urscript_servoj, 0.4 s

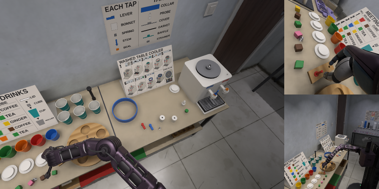R joints 100 12 -119 65 83 -42 48, 656 -1 92, 0 0 -100, 96 26 0, 12, tips 13 22 104, 13 57 106, 6 36 62, -9 34 56, -18 33 50. Torso joints 553. Base. Camera 196 -160 988, 29 -44 -85, -82 -58 2
servoj([1.7540, 0.2116, -2.0755, 1.1414, 1.4494, -0.7306, 0.8400])
rq_move(217)
set_thumb([0.013, 0.022, 0.104])
set_index([0.013, 0.057, 0.106])
set_middle([0.006, 0.036, 0.062])
set_ring([-0.009, 0.034, 0.056])
set_little([-0.018, 0.033, 0.050])
set_torso([0.553])
set_base([0.000, 0.000, 0.0000])

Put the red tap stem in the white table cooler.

servoj([1.6784, 0.2069, -2.0496, 1.1082, 1.3783, -0.7128, 0.8533])
set_index([0.012, 0.057, 0.105])
set_ring([-0.009, 0.034, 0.055])
set_little([-0.018, 0.033, 0.049])
set_base([0.000, 0.000, 0.0002])
